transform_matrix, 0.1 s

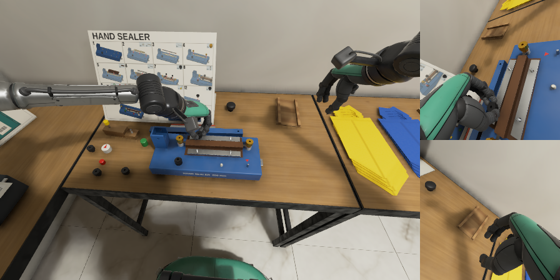R 547 -275 174, 0 0 -100, 100 2 0, 31, tips 15 24 124, 23 69 125, 6 70 125, -10 40 66, -21 39 60. L 503 72 74, 0 1 -100, -75 66 1, 12, tips 17 -32 124, 23 -58 124, 6 -61 125, -10 -40 62, -21 -40 56. Base. Head 4 43. Camera 151 6 495, 61 6 -79, 8 -100 -1
right matrix: -0.022 1.000 0.004 0.547 1.000 0.022 0.003 -0.275 0.003 0.004 -1.000 0.174; gripper: 0.031; thumb: 0.015 0.024 0.124; index: 0.023 0.069 0.125; middle: 0.006 0.070 0.125; ring: -0.010 0.040 0.066; little: -0.021 0.039 0.060
left matrix: -0.665 -0.747 -0.002 0.503 -0.747 0.665 0.010 0.072 -0.006 0.008 -1.000 0.074; gripper: 0.012; thumb: 0.017 -0.032 0.124; index: 0.023 -0.058 0.124; middle: 0.006 -0.061 0.125; ring: -0.010 -0.040 0.062; little: -0.021 -0.040 0.056
base: 0.000 0.000 0.000
head: 0.077 0.746

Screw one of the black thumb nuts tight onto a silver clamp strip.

right matrix: -0.022 1.000 0.004 0.547 1.000 0.022 0.003 -0.275 0.003 0.004 -1.000 0.173; thumb: 0.015 0.023 0.124; index: 0.023 0.070 0.125
left matrix: -0.872 -0.490 0.000 0.504 -0.490 0.872 0.001 0.073 -0.001 0.001 -1.000 0.074; gripper: 0.000; thumb: 0.016 -0.051 0.117; index: 0.021 -0.050 0.122; middle: 0.005 -0.051 0.121; ring: -0.010 -0.040 0.059; little: -0.021 -0.040 0.054
